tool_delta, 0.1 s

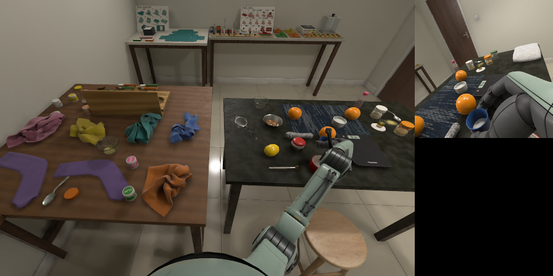R 533 587 575, -3 58 82, 100 0 3, 31, tips 19 28 149, 31 79 150, 8 78 150, -13 51 67. Base. Head 0 44. Camera 666, 0 70 72, 100 0 0

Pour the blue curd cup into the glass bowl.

R520453516511500493485t502514497i499493498m500495498r500500500
